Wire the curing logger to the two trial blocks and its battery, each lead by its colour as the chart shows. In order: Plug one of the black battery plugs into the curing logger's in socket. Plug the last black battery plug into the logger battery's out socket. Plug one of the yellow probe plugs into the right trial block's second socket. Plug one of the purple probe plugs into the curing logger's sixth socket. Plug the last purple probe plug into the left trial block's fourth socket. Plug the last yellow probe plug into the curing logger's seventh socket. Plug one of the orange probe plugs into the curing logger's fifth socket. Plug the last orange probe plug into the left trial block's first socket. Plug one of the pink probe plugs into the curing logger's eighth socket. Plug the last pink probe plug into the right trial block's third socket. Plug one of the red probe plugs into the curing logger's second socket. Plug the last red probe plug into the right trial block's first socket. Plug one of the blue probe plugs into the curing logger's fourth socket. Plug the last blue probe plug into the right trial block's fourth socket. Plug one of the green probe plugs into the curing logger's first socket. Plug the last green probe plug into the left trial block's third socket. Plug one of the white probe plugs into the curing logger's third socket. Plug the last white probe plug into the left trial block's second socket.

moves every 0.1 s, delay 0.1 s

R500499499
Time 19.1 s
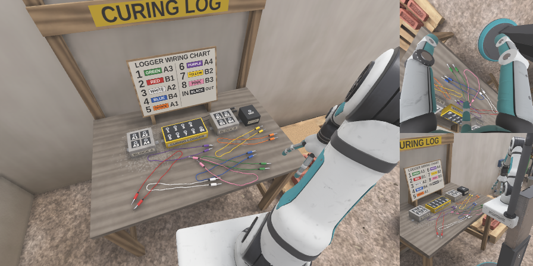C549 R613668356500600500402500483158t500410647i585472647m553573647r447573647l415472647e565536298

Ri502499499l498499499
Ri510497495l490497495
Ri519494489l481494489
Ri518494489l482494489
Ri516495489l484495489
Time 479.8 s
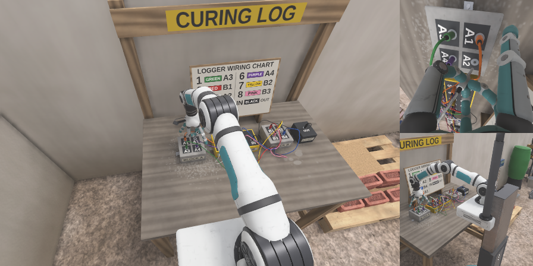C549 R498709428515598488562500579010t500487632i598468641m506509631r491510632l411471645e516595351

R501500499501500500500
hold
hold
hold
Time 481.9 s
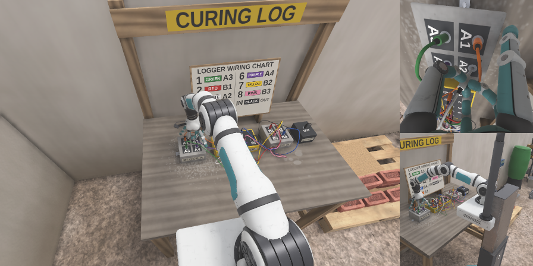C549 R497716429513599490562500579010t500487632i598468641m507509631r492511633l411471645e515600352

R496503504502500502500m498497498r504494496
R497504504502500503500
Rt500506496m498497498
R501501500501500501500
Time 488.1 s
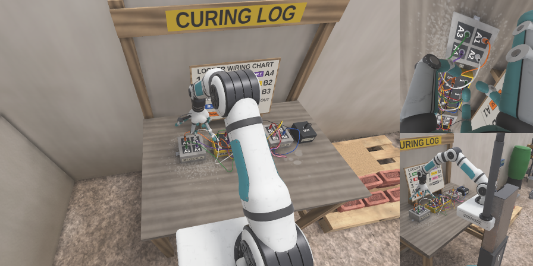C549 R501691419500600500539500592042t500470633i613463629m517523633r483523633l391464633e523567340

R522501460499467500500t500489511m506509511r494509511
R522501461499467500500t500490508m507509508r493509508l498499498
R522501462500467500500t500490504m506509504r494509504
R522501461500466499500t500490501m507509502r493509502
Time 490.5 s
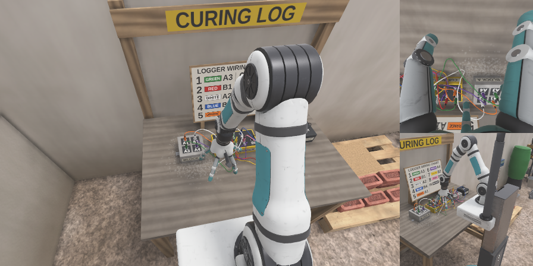C549 R526692373500600500428500570158t500410646i613463629m553573647r447573647l391465633e534544319

hold
hold
hold
hold
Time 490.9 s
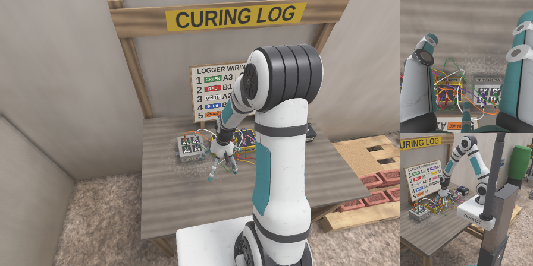C549 R526692373500600500428500570158t500410646i613463629m553573647r447573647l391465633e534544319

done
